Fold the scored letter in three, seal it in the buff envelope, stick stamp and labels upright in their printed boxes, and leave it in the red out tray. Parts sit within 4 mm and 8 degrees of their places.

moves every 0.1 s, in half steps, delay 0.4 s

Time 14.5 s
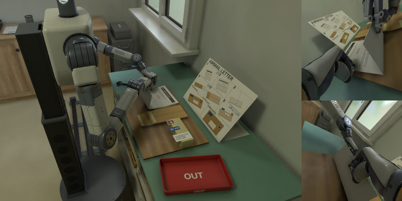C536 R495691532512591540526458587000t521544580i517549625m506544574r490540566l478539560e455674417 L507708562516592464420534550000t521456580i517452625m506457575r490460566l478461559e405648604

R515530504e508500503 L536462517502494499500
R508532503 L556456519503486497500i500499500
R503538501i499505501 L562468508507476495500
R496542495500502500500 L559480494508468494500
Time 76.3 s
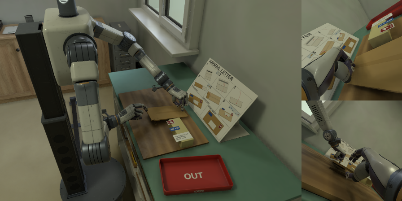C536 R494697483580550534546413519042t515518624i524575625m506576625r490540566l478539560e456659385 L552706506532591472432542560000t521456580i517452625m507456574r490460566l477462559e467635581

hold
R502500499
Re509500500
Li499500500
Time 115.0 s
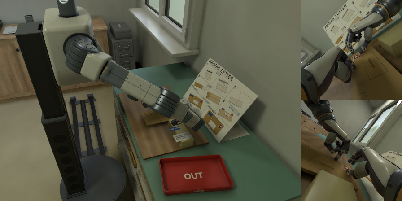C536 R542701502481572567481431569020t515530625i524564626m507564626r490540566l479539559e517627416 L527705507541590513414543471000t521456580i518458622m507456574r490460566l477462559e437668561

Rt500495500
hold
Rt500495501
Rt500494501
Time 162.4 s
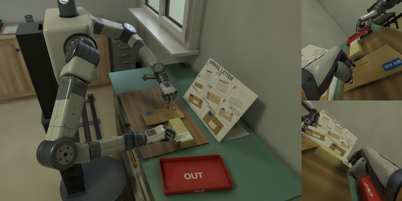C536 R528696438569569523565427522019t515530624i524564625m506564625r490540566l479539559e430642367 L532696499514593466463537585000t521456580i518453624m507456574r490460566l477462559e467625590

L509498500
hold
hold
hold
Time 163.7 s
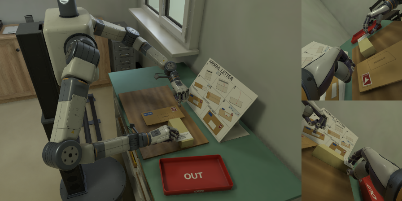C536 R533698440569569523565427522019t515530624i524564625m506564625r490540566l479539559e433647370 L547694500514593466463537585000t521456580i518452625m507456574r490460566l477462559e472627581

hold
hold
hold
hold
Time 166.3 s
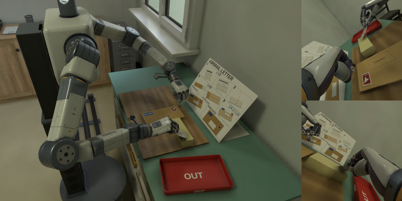C536 R533685440569569523565427522000t515540624i524551625m506551625r490540561l479540555e431642367 L546694500515593466462537585000t521456580i518452625m507456574r490460566l477462559e472627582

R482500595500498500500t502509497r499501499l500501499
R482504593
R483510590500498500500
R482514593r500502499l500501499
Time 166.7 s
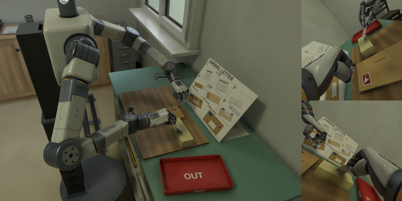C536 R531682453569568523565427522000t515540624i524551625m507551625r490541557l479540552e432649372 L547694500515593466462537585000t521456580i518452625m507456574r490460566l477462559e472627582

R483516592500498500500
R484518588500498500500
R489524559
R495526528
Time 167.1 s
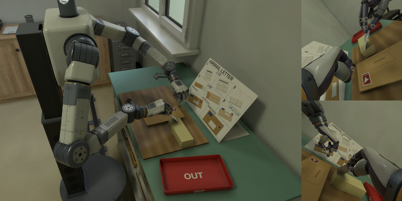C536 R527683472569568524565427522000t515540624i524551625m507551625r490542557l478541551e434660384 L547694500515593466462537585000t521456580i518452625m507456574r490460566l477462559e472627582

R499520507
R501510502
R500504500
hold
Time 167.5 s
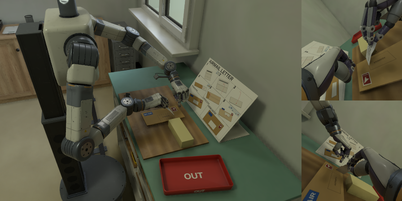C536 R524686488569568524564427523000t515540624i524551625m507551625r490543556l478542551e434668398 L547694501515593466462537585000t521456580i518452625m507456574r490460566l477462559e472627582

hold
R500508500 L489504494
R501514502500502500500 L477508488499500498500
R496518502 L471512484
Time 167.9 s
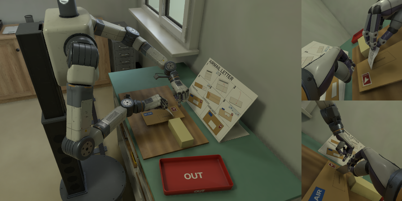C536 R524689489569568525564427523000t515540624i524551625m507551625r490543556l478542551e434669399 L547694500515593466462537585000t521456580i518452625m507456574r490460566l477462559e472627582

R491516500500502500500 L472512486
R488516497 L472510486
R489516494 L471510484
R489516496 L474510485
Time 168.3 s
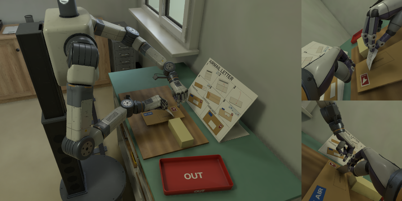C536 R524691489569568524564427523000t515540624i524551625m507551625r490543556l478542551e433669400 L545695499515593466462537585000t521456580i518452625m507456574r490460566l477462559e471627582

R489518496 L474512485
R490518498 L475514487
R490518498 L476516489
R492518497 L481520491500502500500
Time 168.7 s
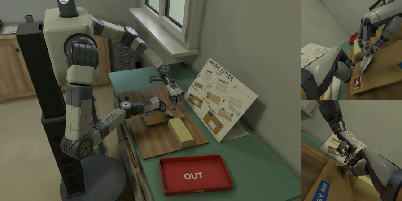C536 R522694489569568524564427522000t515540624i524551625m507551625r490543556l478542551e432669400 L539697496516593466463538585000t521456580i518452625m507456574r490460566l477462559e470628584

R494518496 L486520493
R497512497 L492514497
L497506499
hold
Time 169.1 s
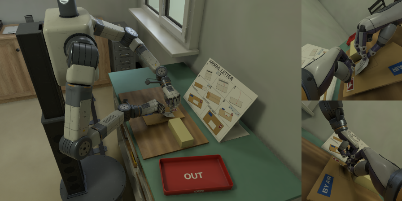C536 R520697488569568524564427522000t515540624i524551625m507551625r490543556l478542551e431668399 L533700494516593466463538585000t521456580i518452625m507456574r490460566l477462559e468630584

hold
hold
L500504500
L500508500
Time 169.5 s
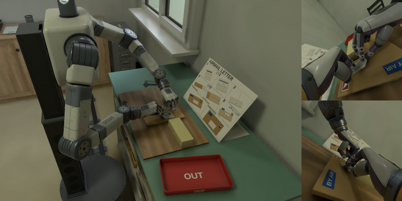C536 R519700488569568524564427522000t515540624i524551625m507551625r490543556l478542551e431668399 L532703493515593465463538585000t521456580i518452625m507456574r490460566l477462559e468631584

L500512500
L500512500
L500512500
L500510500
L500510500i499500500
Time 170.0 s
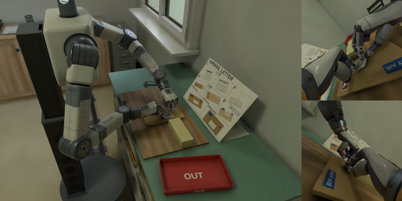C536 R519700488569568524564427522000t515540624i524551625m507551625r490543556l478542551e431668399 L532704493515593465463538585000t521456580i518452625m507456574r490460566l477462559e468632584

hold
hold
hold
Rt500499500i500502500m501502500l501500500
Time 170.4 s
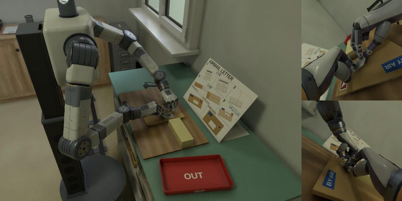C536 R519699488569568524564427522000t515540624i524551625m507551625r490543556l478542551e431668399 L532705493516592465463538585000t521456580i518452624m507456574r490460566l477462559e467633583

Rt500499500 Li500499500
Rt500501500
Rt500501500i500502500m500502500
Rm500502500
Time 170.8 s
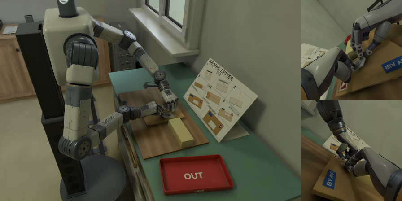C536 R519699488569568524564427522000t515540624i524551625m507551625r490543556l478542551e431668399 L532705493516592465463538585000t521456580i517453624m507456574r490460566l477462559e467633583

Ri501502500m500502500
Ri501502500m500502500
Ri501502501m500502500
Ri501503501m500502500 Li499498501
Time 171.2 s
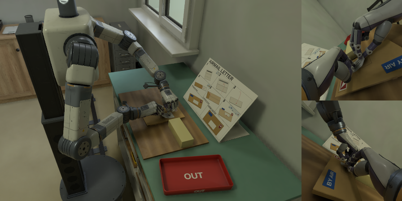C536 R519699488569568524564427522000t515540624i524554625m507554625r490543556l479542551e431668399 L532705493516592465463538585000t521456580i518453624m507456574r490460566l477462559e467633583

Ri501503501m500503501
hold
Rm500502500 Li499497501
hold
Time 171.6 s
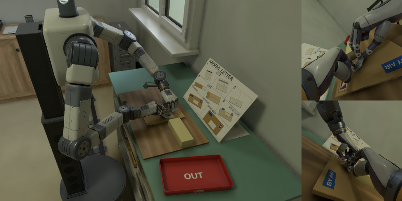C536 R519699488569568524564427522001t515540624i525556626m508556625r490543556l479542551e431668399 L532705493516592465463538585000t521456580i517453624m507456574r490460566l477462559e467633583

R500504500
R497508499
R497510497
R497512497
R497512497
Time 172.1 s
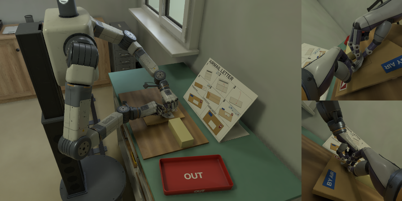C536 R519699488569568524564427522004t515540624i526558626m508559626r490543556l479542551e431668399 L532705493516592465463538585000t521456580i517452625m507456574r490460566l477462559e467633583

R495512498
R497510497
R497508499499500503500
R497504499500500504500
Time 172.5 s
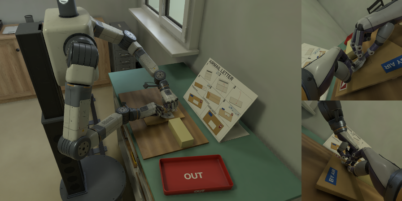C536 R518701487569568524564427522004t515540624i526558626m508559626r490543556l479542551e430668399 L532705493516592465463538585000t521456580i517452625m507456574r490460566l477462559e467633583

R497502499498500505500
R497500499498500505500
R497500499498500505500t500499500
R499500498498500505500
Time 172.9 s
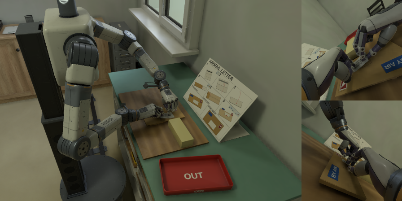C536 R517703487569569523565427523004t515540624i526558626m508559626r490543556l479542551e430668399 L532705493515592465463538585000t521456580i517452625m507456574r490460566l477462559e467633583

R500500500498500505500i500502500m499501500
R500500500498500505500
R500500500498500505500m499501500
R499500498500500504500i499502500
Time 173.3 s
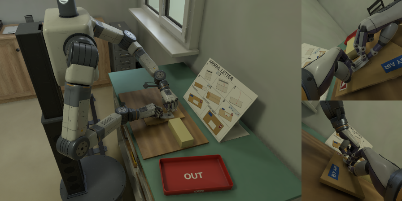C536 R516703487566571523567430523004t515540624i526558627m508559626r490543556l479542551e429668399 L532705493516592465463538585000t521456580i517452625m507456574r490460566l477462559e467633583

R499500498500500504500i499501500
R499502498498500505500i499502500m499501500
R500502500498500505500i499502500
R500502500498500505500m499501500
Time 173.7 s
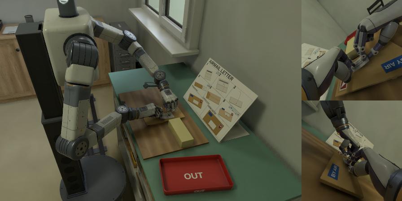C536 R516703487564574522570433524005t515540624i526560626m506560626r490543556l479542551e428668399 L532705493516592465463538585000t521456580i517452625m507456574r490460566l477462559e467633583

R499500498498500505500m499501500
R499500498498500505500i499500500
R499500498498500505500
R500502500498500505500
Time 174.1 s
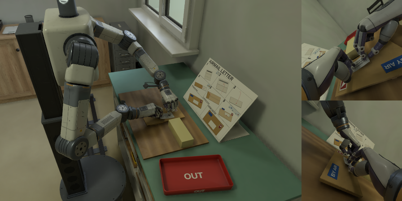C536 R515703487561576521572435525006t515540624i524563626m505561626r490543556l479542551e428667399 L532705493516592465463538585000t521456580i517452625m507456574r490460566l477462559e467633583

R500500500498500505500i499500500
Re494500502
Li499499500
R502502499i499500500
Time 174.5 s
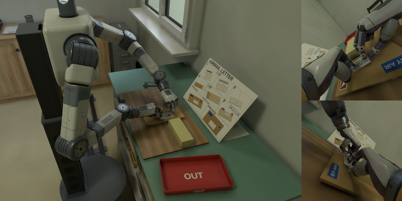C536 R515703486559578520574438526007t515540624i524563626m505562626r490543556l479542551e428667398 L532705493516592465463538585000t521456580i517452625m507456574r490460566l477462559e467633583

hold
Li499498501
Li499497501
hold
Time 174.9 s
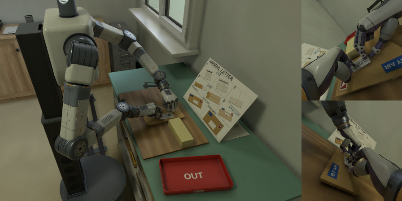C536 R515703486557580519575439526007t515540624i523563626m505562626r490543556l479542551e428667399 L532705493516592465463538585000t521456580i517452625m507456574r490460566l477462559e467633583

R502502499i499501500 Li499499500
hold
Li499499500
Li499497501
Ri500499500
hold
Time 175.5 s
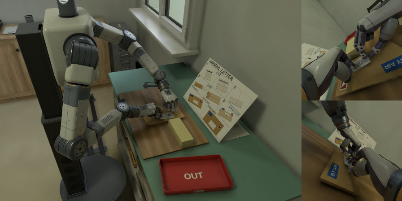C536 R515703486557580519575439526007t515540624i521563626m505562626r490543556l479542551e428667399 L532705493516592465463538585000t521456580i517451625m507456574r490460566l477462559e467633583

R502500499t500489501i503500499m502502500r500497507l500498506 Li499498501
R494492496t500487501 Li499499500
R485482491t500485500r500498506 Li499500500
R472474486t500488501 L500502500i500501500
R465466480502496499500t500494500r500500502l500500502 L497494499i500499500
R477470473503488497500t500502500r500500502 L485492496i500501500
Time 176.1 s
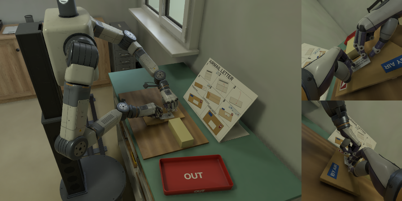C536 R515703486558579519575439526010t515538624i522563626m506563626r490541559l479541553e428667399 L532705493516592465463538585000t521456580i517451625m507456574r490460566l477462559e467633583

R496474467506478493500t500505500r500500502 L472490490
R516480461507470491500r500500502l500500501 L469500489
R525482457509464490500 L479506492
R530484454508462488500 L491512495
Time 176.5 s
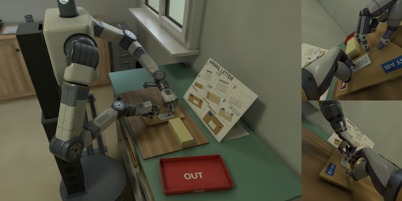C536 R509697483557579521575439527024t515525624i524564625m507564626r490540564l478540557e425665394 L532704493515593465463538585000t521456580i517452624m507456574r490460566l477462559e467633583

R533486455508462488500l501499501 L497512499
R533488461507462491500 L500508500
R535490470506462493500
R541490480504460494500 L500502500
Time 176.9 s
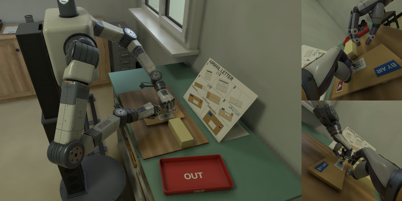C536 R512693476556574536563433539019t515529624i524564625m507564626r490540566l478540559e430656379 L527704491515593466463538585000t521456580i517453624m507456574r490460566l477462559e467631585

R545492489503460497500 L499496498
R549494503502460499500 L484492494
R549494512499460503500 L469492489
R550494520497460503500 L467498490
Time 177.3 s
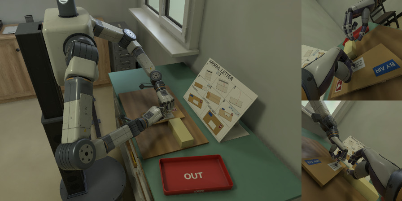C536 R518690469549569553547428551019t515529625i524564625m507564626r490540566l479539560e445643367 L526705491516592465463538585000t521456580i517452624m507456574r490460566l477462559e467632585

R553494523496460502500 L478506494
R554498524496460502500 L492512497
R551498528496460502500 L497514499
R546500530494460502500
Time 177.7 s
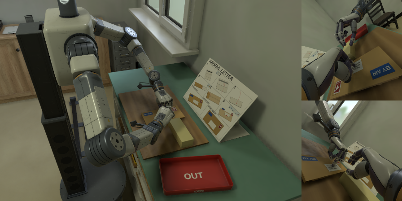C536 R528689471531569565529427562019t515529625i524564625m507564626r490540566l479539560e475629365 L522704489515593465463538585000t521456580i517453624m507456574r490460566l477462559e468629586

R536502537497464503500 L498508501
R524506540497468503500 L500502500
R514508546498470501500 L496496502
R505510550498472501500 L487490510
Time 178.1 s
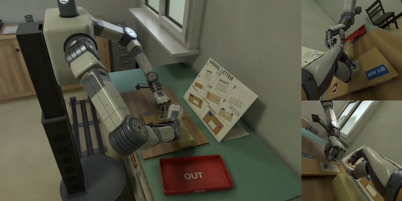C536 R536689476515570569513429569019t515529625i524564625m507564626r490540566l479539560e487626371 L521705489516592465463538585000t521456580i517453624m507456574r490460566l477462559e467630586

R498512555500474500500 L474486520i500499500
R494512557500474500500 L466486528
R492512558500476500500 L466490528i500499500
R492514552500480500500 L476500521i500501500
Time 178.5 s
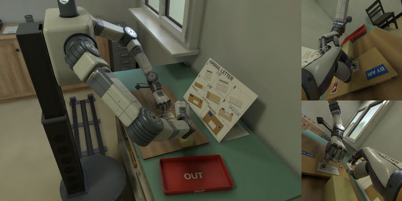C536 R540690485497572570497430572019t515529625i524564625m507564626r490540566l479539560e501627385 L520704489515593465463538585000t521456580i517453624m507456574r490460566l477462559e467628587

R491518545500486500500 L490510511i500503499
R490520537 L494516502i500502500
R486520532 L498514501i500499500
R486518528 L500512500
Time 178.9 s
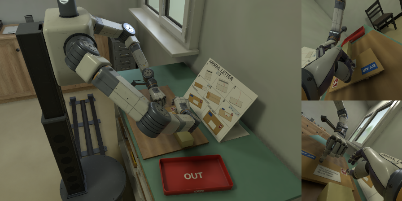C536 R539693495487572569486430570019t515529625i524564625m507564626r490540566l479539560e507630394 L514702494516593466463538585000t521456580i517452624m507456574r490460566l477462559e465626592

R487516525 L500510500
R492512517 Li500498501
R495508509 L500506500
hold
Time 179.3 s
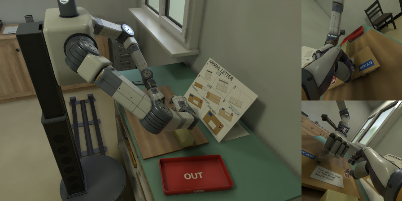C536 R536696502483572568483430570019t515529625i524564625m507564626r490540566l479539560e509633402 L513704495515593465463538585000t521456580i518454624m507456574r490460566l477462559e462628593

Li499498501
R502500499
Li499497501
L500508500i499498501
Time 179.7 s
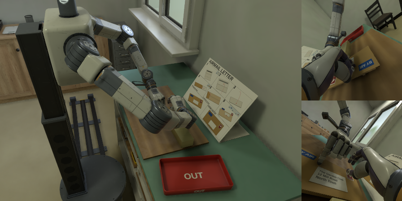C536 R534698505484572568483430570019t515529625i524564625m507564626r490540566l479539560e509635405 L514705495516592465463538585000t521456580i518453624m507456574r490460566l477462559e462629593

R500504500
R499508503 Li499497501
R499512503 Li499498501
R500512504
R499510503 Li499497501
R501508502 Li499498501
R503506501
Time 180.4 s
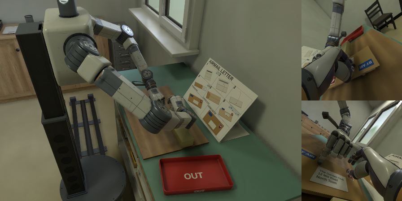C536 R534699505484572568483430570019t515529625i524564625m507564626r490540566l479539560e508636406 L513705495516592465463538585000t521456580i517453624m507456574r490460566l477462559e462629593

R503504501 Li499497501
R504502500 Li499498501
R504502500
R504502500 Li499497501
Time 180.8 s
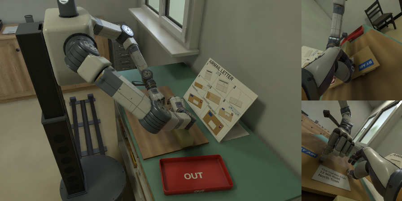C536 R534701506484572568483430570019t515529625i524564625m507564626r490540566l479539560e508637407 L513705495516592465463538585000t521456580i517453624m507456574r490460566l477462559e462629593

R504502500 Li499498501
R507502501
Li499497501
R505502502 Li499498501
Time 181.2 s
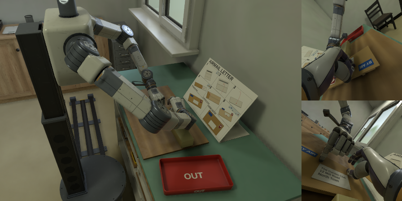C536 R534701506484572568483430570018t515530624i524564625m507564626r490540566l479539560e508637407 L513705495516592465463538585000t521456580i517453624m507456574r490460566l477462559e462629593

R505502502500498500500
Rt499498500 Li499497501
Li499498501
hold
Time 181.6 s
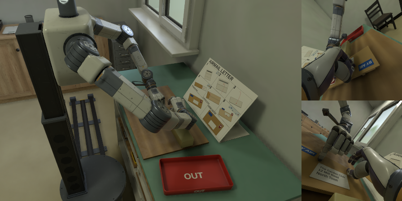C536 R535701506484572568483430570018t515531624i524564625m507564626r490540566l479539560e509637408 L513705495516592465463538585000t521456580i517453624m507456574r490460566l477462559e462629593

Li499497501
Li499498501
Rt499498501
R499500498 Li499497501
R494500496t499497501 Li500498501
R492502497
R492502497 Li499497501
R495504498t501497500
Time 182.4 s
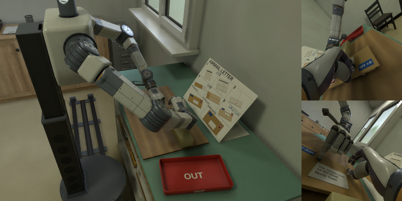C536 R536701507483572568482430570018t515530624i524564625m507564626r490540566l479539560e509637408 L513705495516592465463538585000t521456580i517453624m507456574r490460566l477462559e462629593

hold
hold
R502504499t502497501
Rt502496501
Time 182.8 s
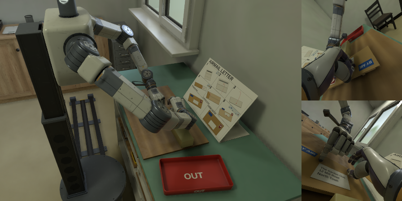C536 R534701506483572568482430569018t514530624i524564625m507564626r490540566l479539560e508637407 L513705495516592465463538585000t521456580i517453624m507456574r490460566l477462559e462629593

hold
R500504500
hold
Rt502495501
hold
R503502501t502494502
hold
R505500502
R505502502t501494501
R505502502
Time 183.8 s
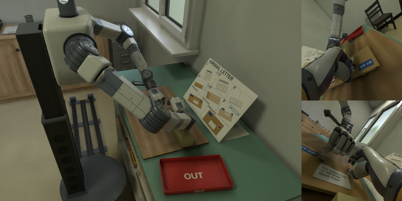C536 R534702506483572568482430569018t515531624i524564625m507564626r490540566l479539560e508637407 L513705495516592465463538585000t521456580i517452625m507456574r490460566l477462559e462629593

R505504502
R507504501t499494501
R507502501t498494501
R508502503t496494501
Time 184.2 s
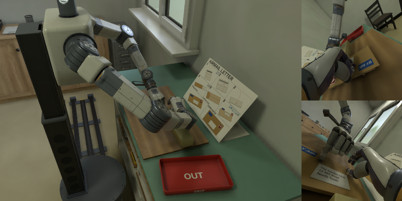C536 R535701506483572568482430570018t517530625i524564625m507564626r490540566l479539560e509637408 L513705495516592465463538585000t521456580i517452625m507456574r490460566l477462559e462629593

R508502503t496494500
R508504503t495494500
R507504501t496495500
hold
